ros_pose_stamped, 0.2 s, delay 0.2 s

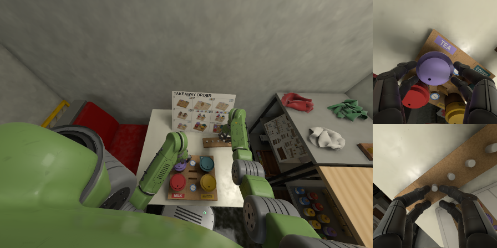R 592 -98 38, 0 0 -100, 24 97 0, 15, tips 18 -15 147, 18 16 147, -18 16 147, -18 -16 147. L 304 137 115, 0 0 -100, 77 -64 0, 72, tips 19 45 146, 18 -44 147, -18 -44 147, -18 43 147. Base. Camera 102 24 815, 54 19 -82, 33 -95 0
right_pose: {position: {x: 0.5917, y: -0.0977, z: 0.0379}, orientation: {x: -0.122, y: -0.993, z: 0.001, w: 0.002}}
right_gripper: {position: 0.0151}
right_thumb: {thumb_x: 0.0184, thumb_y: -0.0154, thumb_z: 0.1466}
right_index: {index_x: 0.0184, index_y: 0.0157, index_z: 0.1467}
right_middle: {middle_x: -0.0184, middle_y: 0.0161, middle_z: 0.1467}
right_ring: {ring_x: -0.0184, ring_y: -0.0160, ring_z: 0.1467}
left_pose: {position: {x: 0.3040, y: 0.1375, z: 0.1148}, orientation: {x: -0.905, y: -0.426, z: -0.001, w: 0.001}}
left_gripper: {position: 0.0723}
left_thumb: {thumb_x: 0.0188, thumb_y: 0.0446, thumb_z: 0.1465}
left_index: {index_x: 0.0184, index_y: -0.0437, index_z: 0.1467}
left_middle: {middle_x: -0.0184, middle_y: -0.0435, middle_z: 0.1467}
left_ring: {ring_x: -0.0184, ring_y: 0.0434, ring_z: 0.1467}
base: {forward: 0.0000, left: 0.0000, turn_left: 0.000}

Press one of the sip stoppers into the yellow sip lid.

right_pose: {position: {x: 0.5911, y: -0.0980, z: 0.0361}, orientation: {x: -0.122, y: -0.993, z: 0.001, w: 0.001}}
right_gripper: {position: 0.0069}
right_thumb: {thumb_x: 0.0184, thumb_y: -0.0131, thumb_z: 0.1458}
right_index: {index_x: 0.0184, index_y: 0.0129, index_z: 0.1469}
right_middle: {middle_x: -0.0184, middle_y: 0.0086, middle_z: 0.1467}
right_ring: {ring_x: -0.0184, ring_y: -0.0085, ring_z: 0.1467}
left_pose: {position: {x: 0.3456, y: 0.1441, z: 0.1441}, orientation: {x: -0.910, y: -0.416, z: -0.001, w: 0.001}}
left_gripper: {position: 0.0519}
left_thumb: {thumb_x: 0.0188, thumb_y: 0.0325, thumb_z: 0.1465}
left_index: {index_x: 0.0184, index_y: -0.0326, index_z: 0.1467}
left_middle: {middle_x: -0.0184, middle_y: -0.0323, middle_z: 0.1467}
left_ring: {ring_x: -0.0184, ring_y: 0.0323, ring_z: 0.1465}
base: {forward: 0.0001, left: 0.0001, turn_left: 0.000}
